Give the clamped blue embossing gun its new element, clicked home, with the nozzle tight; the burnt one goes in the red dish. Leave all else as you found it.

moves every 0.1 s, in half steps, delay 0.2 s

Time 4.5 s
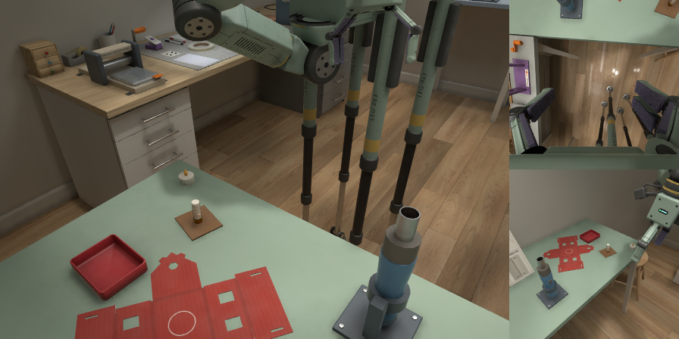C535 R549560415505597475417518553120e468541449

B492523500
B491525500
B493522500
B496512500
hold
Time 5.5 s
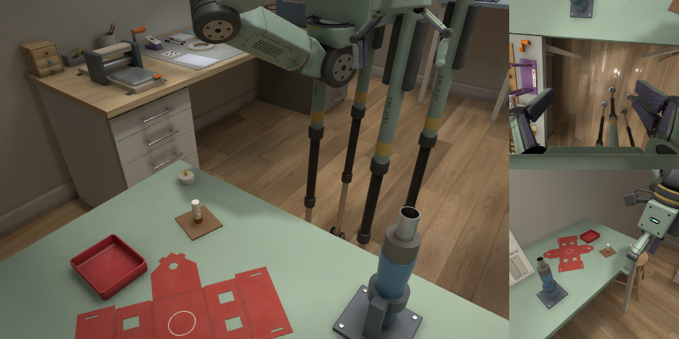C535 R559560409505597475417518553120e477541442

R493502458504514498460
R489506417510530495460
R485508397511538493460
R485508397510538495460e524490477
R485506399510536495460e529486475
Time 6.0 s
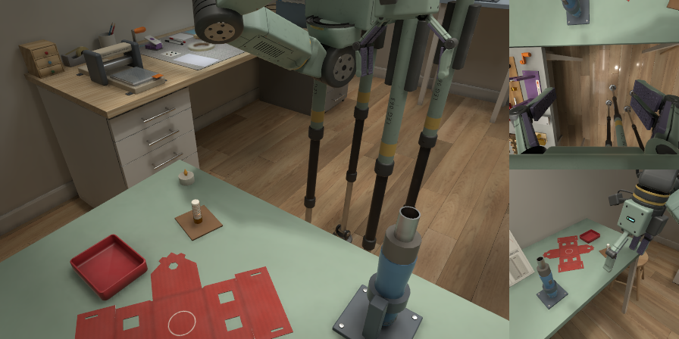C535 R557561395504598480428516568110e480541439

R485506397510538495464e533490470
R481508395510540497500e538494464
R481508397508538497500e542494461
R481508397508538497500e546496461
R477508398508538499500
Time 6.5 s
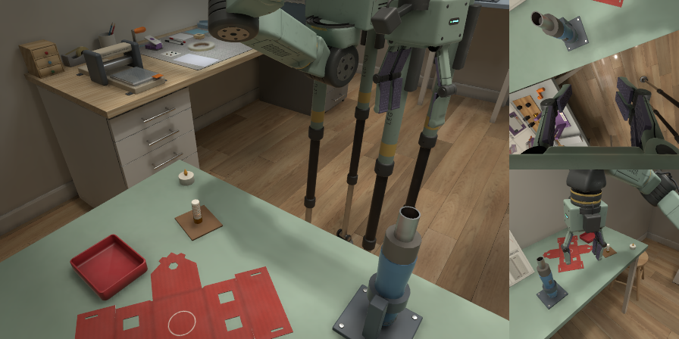C535 R552563369502599490456510589065e489538430

R475510400508538501500
R473510400506538501500
R471512401506538501500
R470512407506536501500
R480508442504524502500
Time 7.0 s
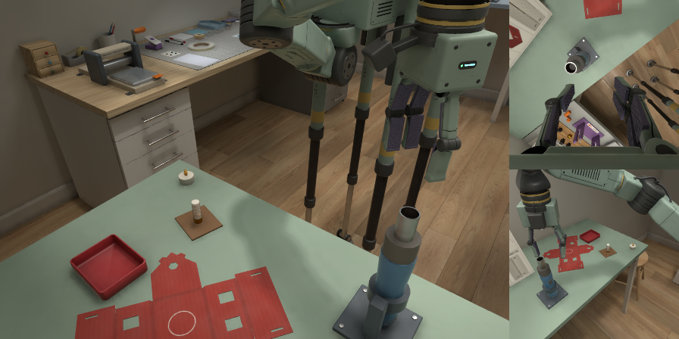C535 R544565340501600500492501600065e507540417

R494502479
hold
hold
R500522500498516500500e481500508
R500544500498532500500
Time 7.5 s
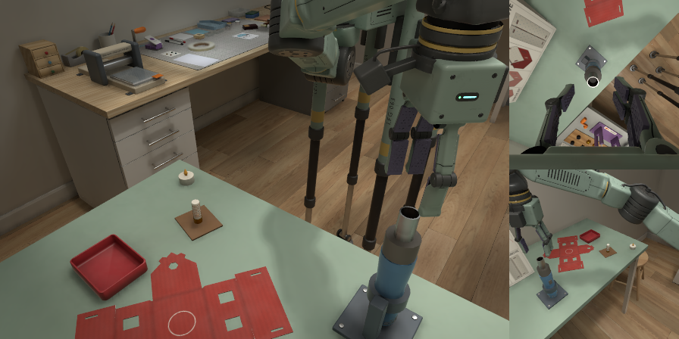C535 R543566335500600500500500600065e515542412

R498554500500540500500
R500554500500540500500
R500554500500540500500
R498552500500538500500
R500554500500538500500e480514502
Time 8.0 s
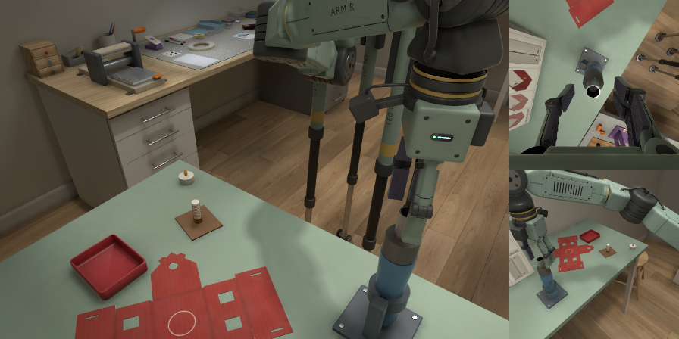C535 R543579335500600500531500595065e507546413

R500550500500536500500
R500530500500524498500
hold
hold
R500500500
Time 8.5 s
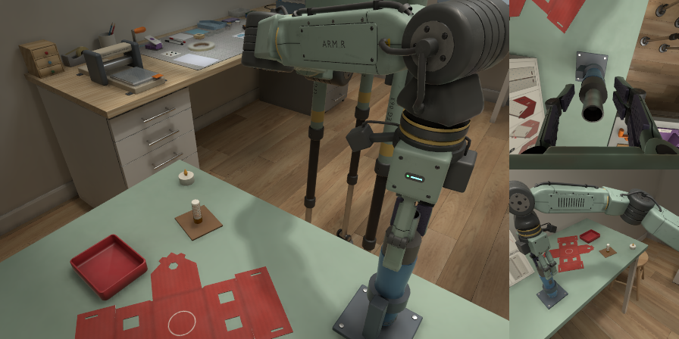C535 R543589335500600500554500584065e503549414

R500500500500500500460
R500500500500500500460
R500500500500500500460
R500500500500500500460
R500500500500500500460
R500500502500500500460
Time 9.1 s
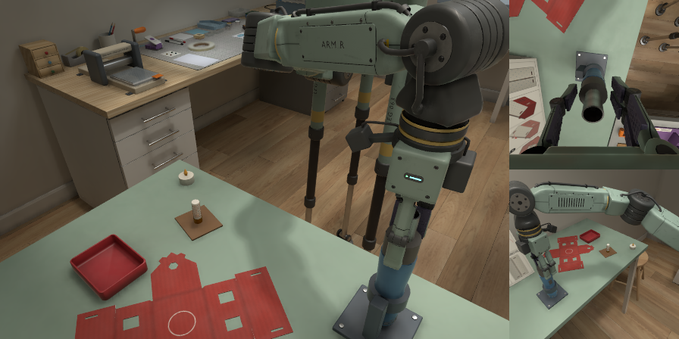C535 R543589335500600500554500584048e503549414

R500500504502500500490
R500500502502500500490
R500500502502492500490
R502500502500454500500
R502498502500412500500e503504494
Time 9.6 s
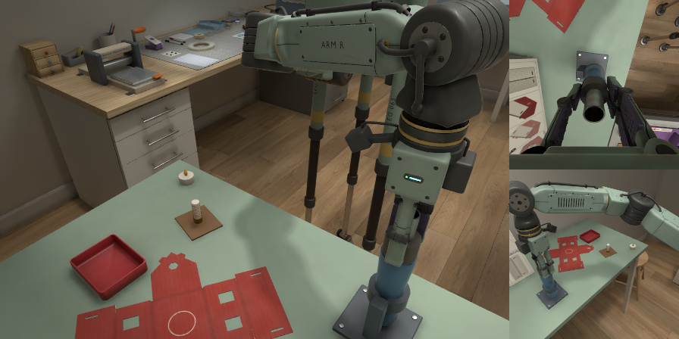C535 R542589335500600500553500585041e503549414

R502496500500388502500
R502496500500384502500
R502494500500382500500e503508494
R502494500500384500500
R502494500500388500500e504504496
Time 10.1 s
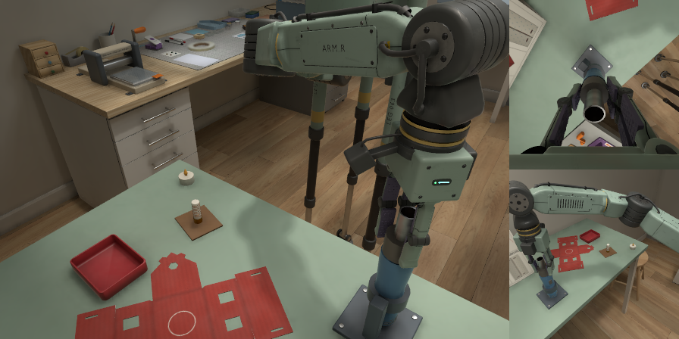C535 R542589334500600500474500597041e504552412

R502494500500384500500
R502494502500384500500e502506496
R500494502500386500500
R500494502500388500500e502504498
R500494502500396500500
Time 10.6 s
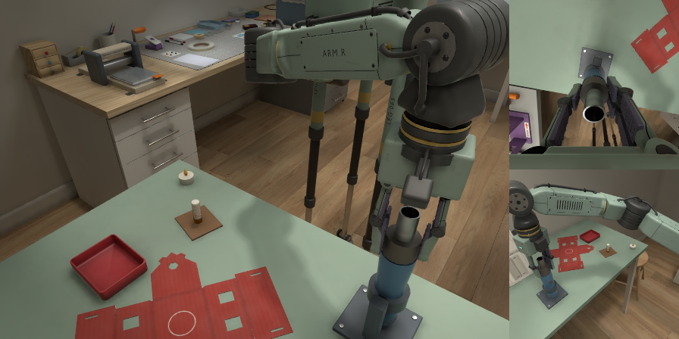C535 R543588334500600500403500526041e504554411

R500494502500434500500
R500494502500476500500
R500494502500496500500
hold
R500494500500500500512
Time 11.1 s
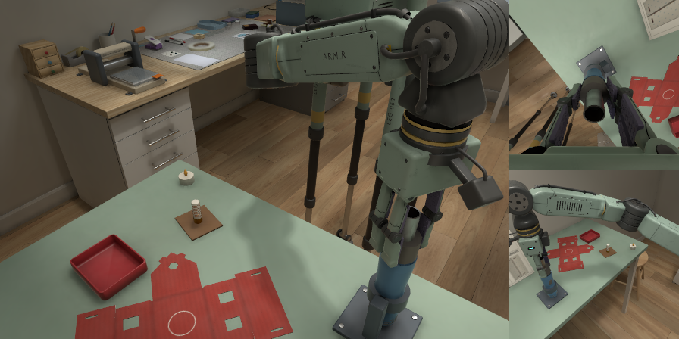C535 R543588334500600500406500467041e504556411

hold
hold
R498504500
R498504500500508500500
R500500500500546500500e500492502
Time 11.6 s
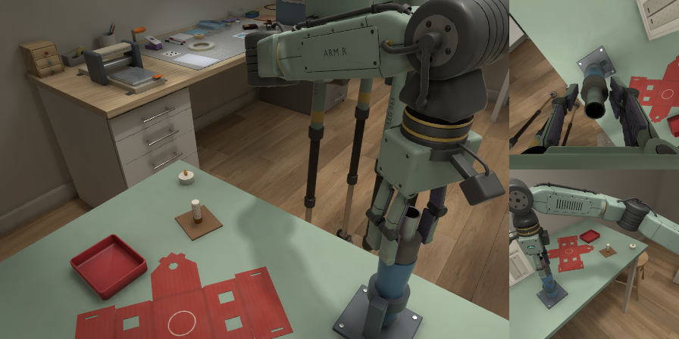C535 R543588334500600500406500467053e504555411

R500500500500588500500
R500500500500610500500e500490504
R500502500500616500500
R500500500500616500500e502488502
R500500500500614500500
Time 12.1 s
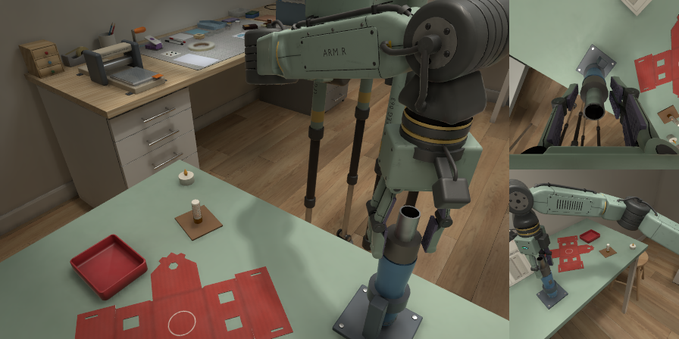C535 R543588334500600500408500539053e504554412

R500500500500612500500e500488504
R500500500500616500500
R500500500500616500500e501488506
R500502500500614498500
R500500500500616500500e501488506
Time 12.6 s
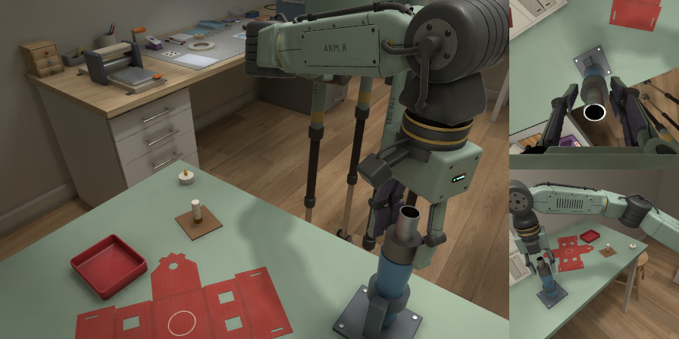C535 R543588334500600500476500597053e504551412

R500500500500612500500
R502500500500612500500e503486506
R500500500500616500500
R500500500500614500500e505484506
R500500500500616500500
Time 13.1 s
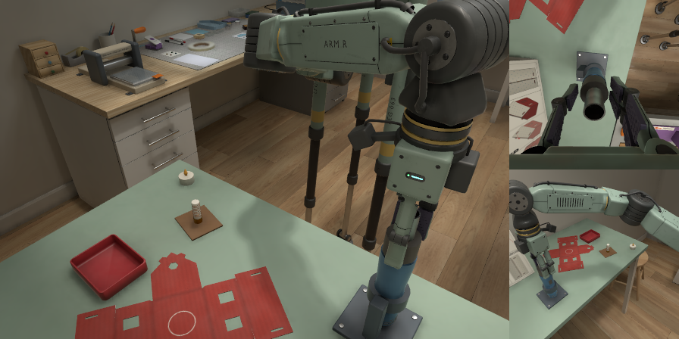C535 R543588334500600500572500570053e505548414

R500500500500614498500e503484506
R500500500500612498500
R500500500500612500500
R500500500500612500500
R500500500500614500500
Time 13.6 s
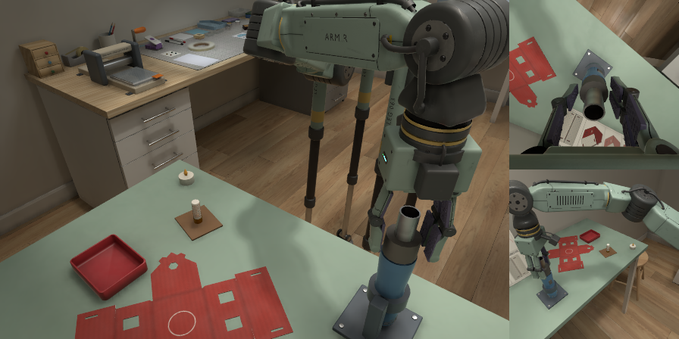C535 R543588334500600500596500473053e505545415

R500500502500616500500
R500500500500614500500e498502502
R500500500500614500500
R500502500500614500500
R500500500500614500500
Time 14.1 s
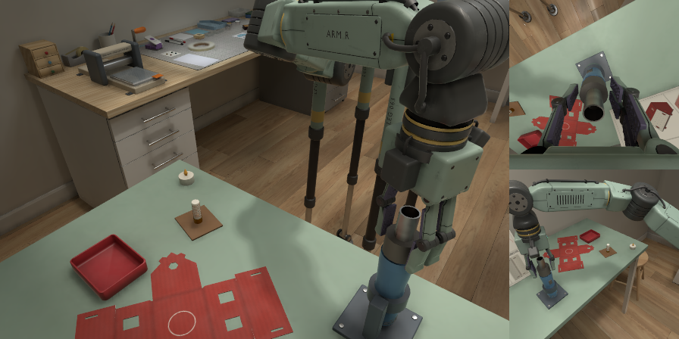C535 R543588334500600500515500401053e506544415

R500500500500616498500
R500500500500608498500e503486506
R500500500500566500500
R500500500500526500500
hold
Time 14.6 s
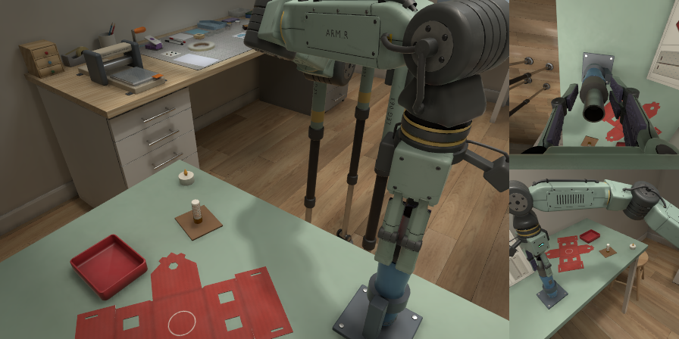C535 R543588334500600500434500425053e506542416

hold
R500500500500498500460
R500500500500500500460
R500500500500500500460
R500500500500500500460
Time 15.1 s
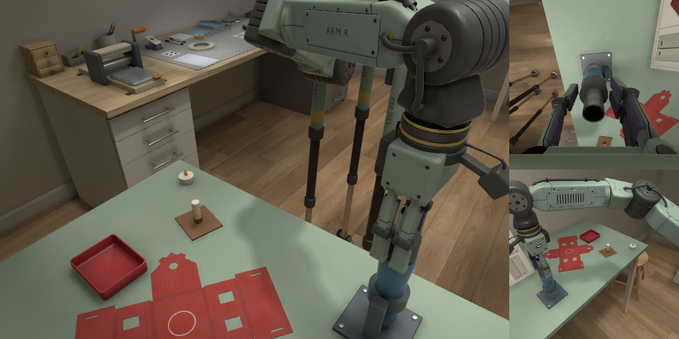C535 R543589334500600500430500428050e506542416

R500500500500500500460
R500500500500500500490
R500500500500500500490
R500500500500500500490
R500500500500492500500
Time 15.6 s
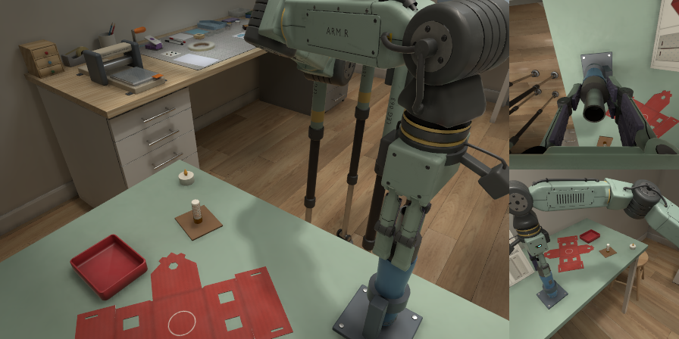C535 R543588334500600500430500429041e506542416

R500498500500454500500
R498496500500412500500e496510498
R498494500498392500500
R498494500498386500500e496510496
R498494500498386500500
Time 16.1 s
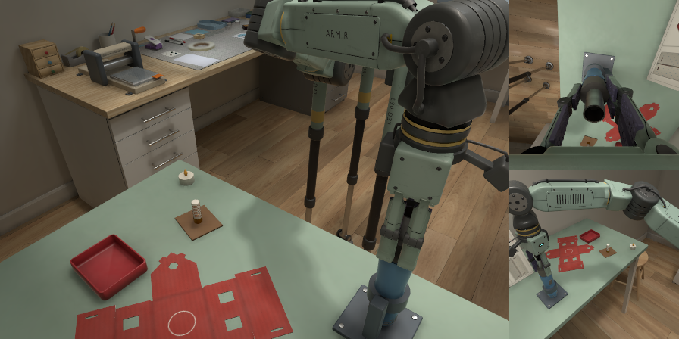C535 R543588334500600500465500406041e506544415

R500494500498386500500
R500494500498386500500e496510496
R500494500498386500500
R500494500498386500500e498508496
R500494500500384500500
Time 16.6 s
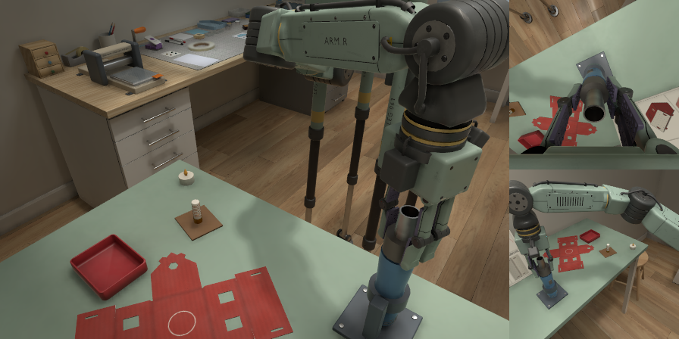C535 R543588335500600500562500421041e505548414

R500494500500386500500e500508496
R500494500500388498500
R500494500500386498500e500508496
R500494500500388498500
R500494500500386498500e502508496
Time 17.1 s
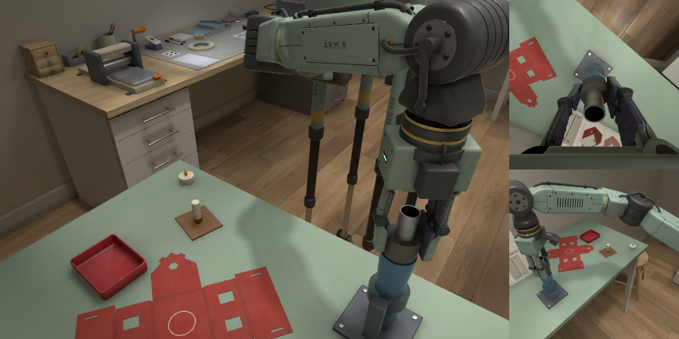C535 R543588335500600500599500513041e504551413

R500494500500386500500
R502494500500386500500e502506496
R502494500500388500500
R500494500500386500500e502504498
R500494500500388500500
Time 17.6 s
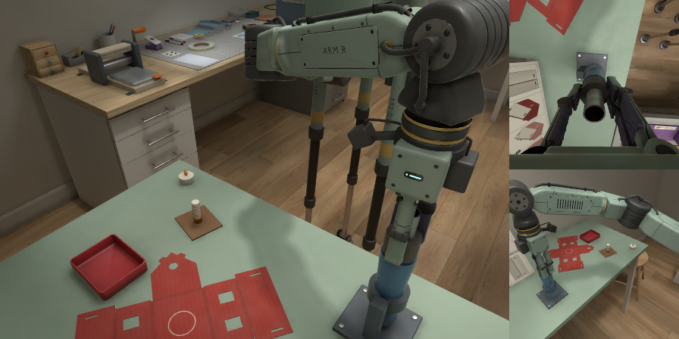C535 R543588334500600500529500596041e504553412

R500494502500384500500e502502498
R500494502500386500500
R500494502500388500500
R500494502500386500500e503506494
R500494502500388500500
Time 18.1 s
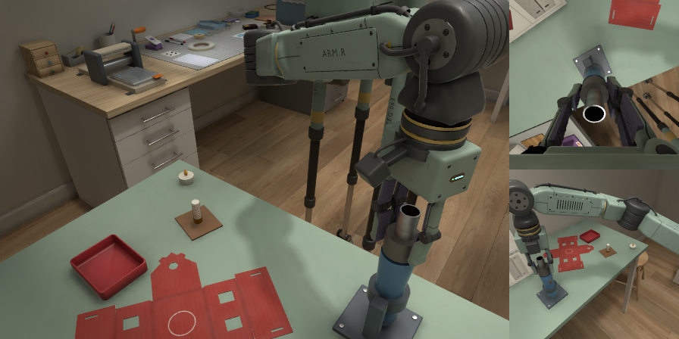C535 R543588334500600500441500581041e504556411

R500494502500384500500e504498498
R500494502500388500500
R500494502500394500500
R498494502500430502500
hold
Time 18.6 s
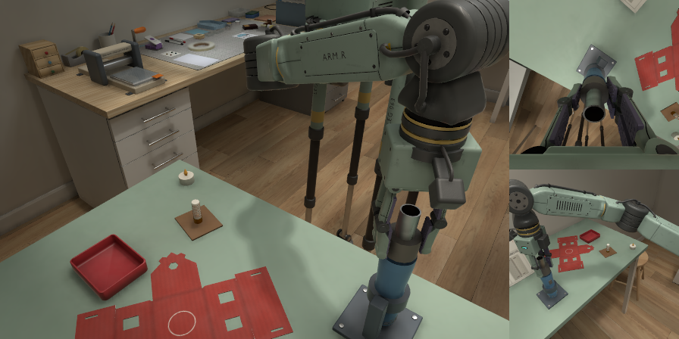C535 R543588334500600500400500492041e504557410

R498494502500496500500
hold
R498494502500500502512
hold
hold
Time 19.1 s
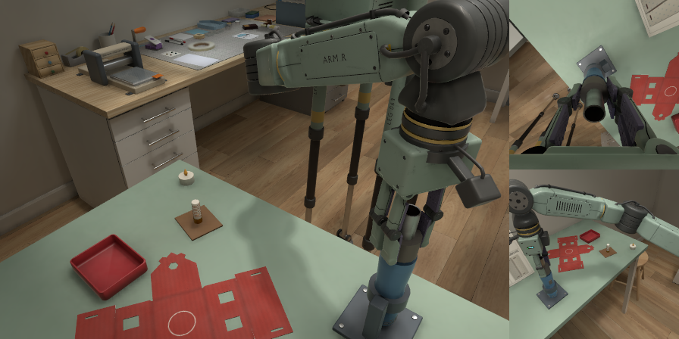C535 R543588334500600500404500471042e504558410

hold
R502502498500508500500
R502502500500546500500e500492502
R500500500500588500500
R498500500500610500500e498492504
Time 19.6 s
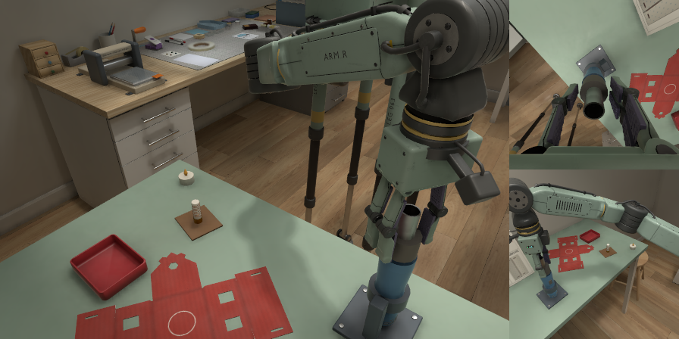C535 R543587335500600500400500493053e504557410

R500502500500614500500
R500500500500612500500e498492504
R500500500500612500500
R500500500500614500500e498492504
R500502500500614500500
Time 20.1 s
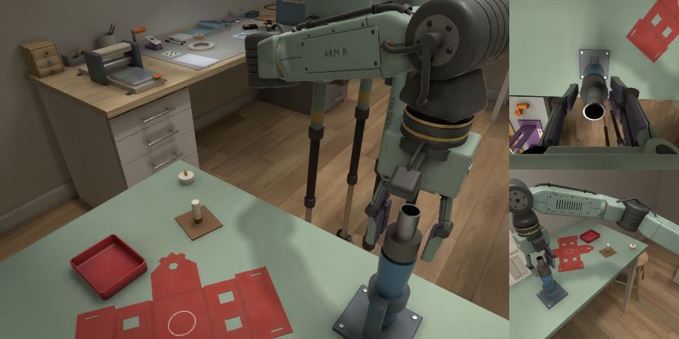C535 R543587335500600500434500575053e504555411

R500500500500612500500e499490506
R500500500500612500500
R500500500500612500500
R500500500500612500500e499490506
R500500500500614500500
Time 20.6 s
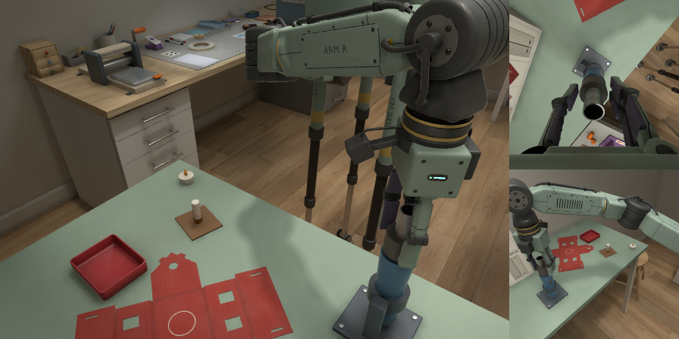C535 R543587335500600500540500591053e504554411

R500500500500614500500
R500500500500612500500e500490504
R500500500500612500500
R500500500500614500500e501486506
R500502500500614500500
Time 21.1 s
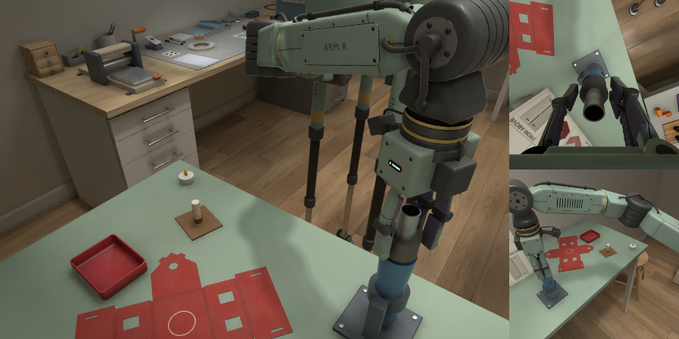C535 R543587335500600500599500512053e504551412

R500500500500612500500e501486508
R500500500500612500500
R500500500500614500500e503486506
R500500500500612500500
R500500500500614500500e503484508
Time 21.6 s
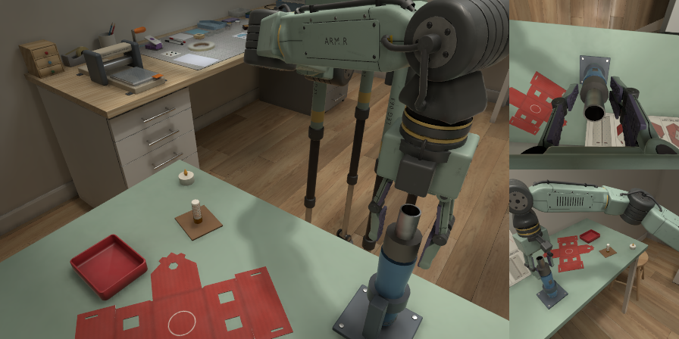C535 R543588335500600500569500428053e505548414

R500500500500612500500
R500500500500612500500
R500500500498610500500e503484506
R500500500498614500500
R500500500500606498500e505482508
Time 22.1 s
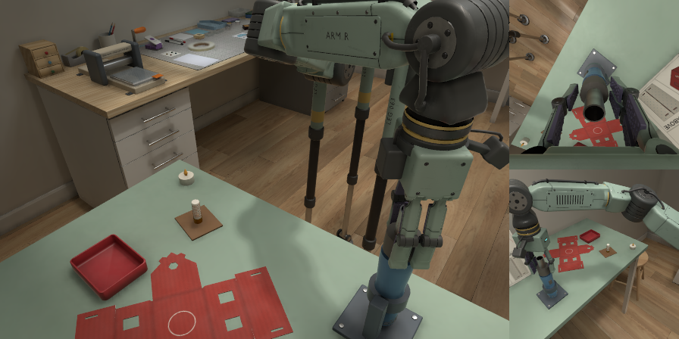C535 R543588335500600500474500403053e506544415

R500500500500570498500
R500500500500526500500
hold
hold
R500500500500500500460
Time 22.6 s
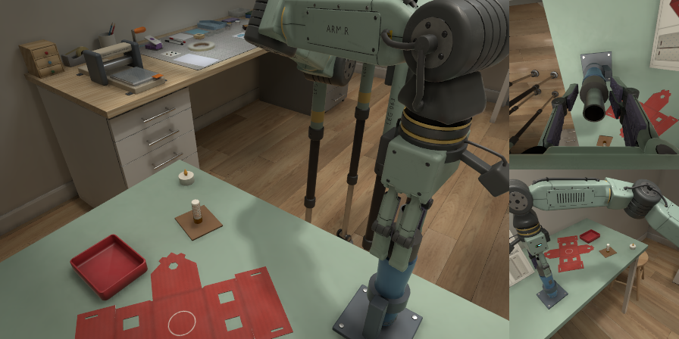C535 R543588335500600500430500429053e506541416

R500500500500500500460
R500500500500500500460
R500500500500500500460
R500500500500500500460
R500500500500500500490
R500500500500500500490
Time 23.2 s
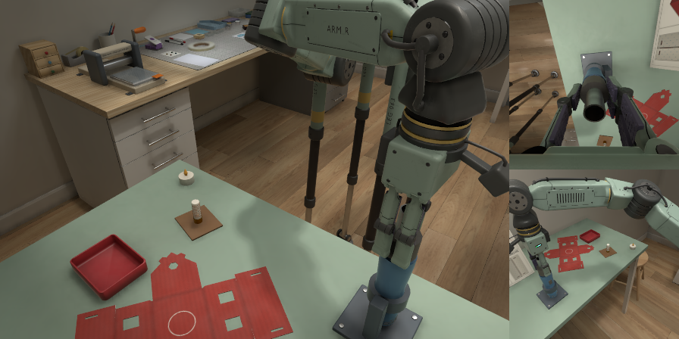C535 R543588335500600500430500429041e506541416

R500500500500500500490
R500500500500492500500
R500498500500454500500
R500496500500412500500
R500494500500392500500e497512494
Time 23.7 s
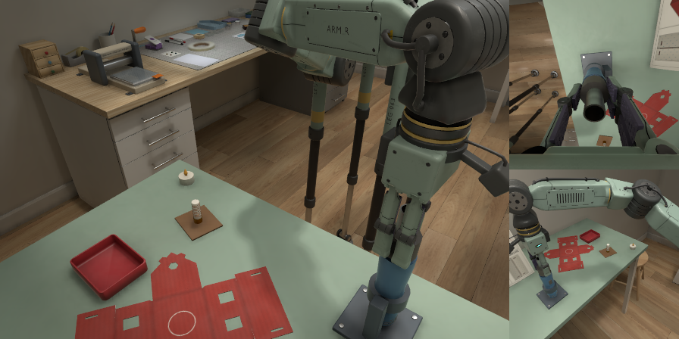C535 R543588335500600500440500420041e506542416

R500494500500388500500
R500494500500386500500e498510496
R500494500500386500500
R500494500500388500500e500510496
R500494500500386500500
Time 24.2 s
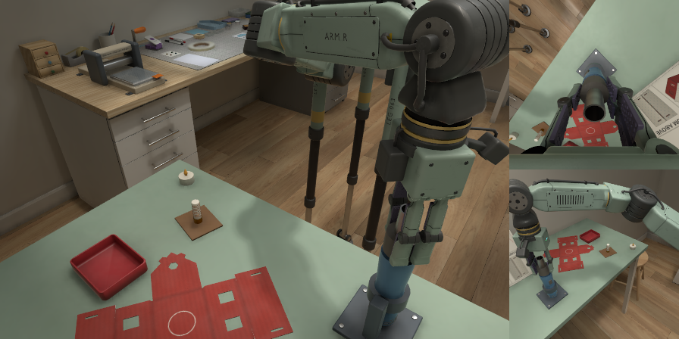C535 R543588335500600500536500407041e505546414

R502494500500384500500e500510496
R502494500500388500500
R500494500500388500500e500508496
R500494500500386500500
R500494502500384500500e500506498
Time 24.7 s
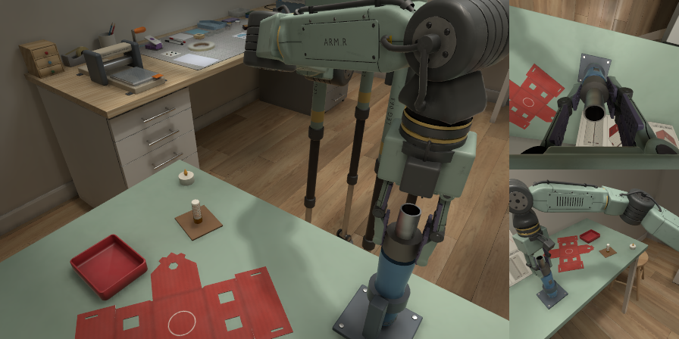C535 R543588334500600500598500482041e504550413

R500494502500388500500
R500494502500386500500
R500494502500388500500e502506496
R500494502500386500500
R500494502500386500500e502504498
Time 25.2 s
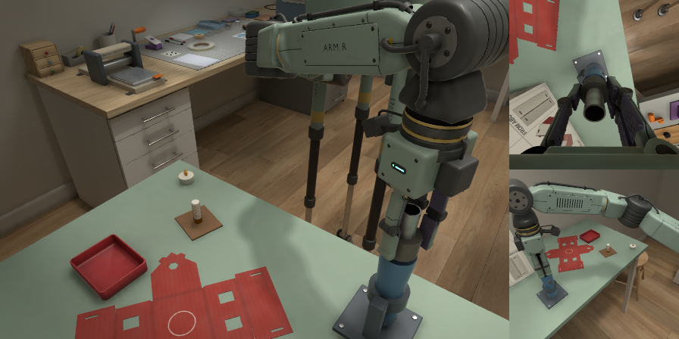C535 R543587334500600500565500576041e504552412

R500494502500388500500
R500494502500388500500e502504498
R500494502500386500500
R498494502500388500500
R498494500500386500500e502502498
